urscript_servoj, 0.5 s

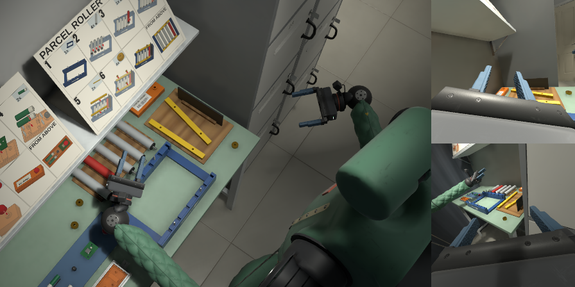R joints -24 -1 39 123 -88 86 -75, 422 -385 197, 64 75 -19, 76 -65 -2, 110. L joints 0 9 0 99 112 -60 -114, 700 137 229, 43 -86 28, -75 -52 -42, 50. Torso joints 934. Base. Camera 129 505 1742, 25 -35 -90, -75 -66 5
servoj([-0.4134, -0.0118, 0.6858, 2.1484, -1.5278, 1.4963, -1.3016]) # right
rq_move(0) # right
servoj([0.0016, 0.1499, -0.0023, 1.7327, 1.9616, -1.0529, -1.9961]) # left
rq_move(139) # left
set_torso([0.934])
set_base([0.000, 0.000, 0.0000])

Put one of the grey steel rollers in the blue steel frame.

servoj([-0.4129, -0.0117, 0.6851, 2.1493, -1.5288, 1.4959, -1.3004]) # right
servoj([0.0036, 0.1311, 0.0785, 1.7291, 1.7826, -1.0692, -2.6442]) # left
set_base([0.000, 0.000, -0.0002])
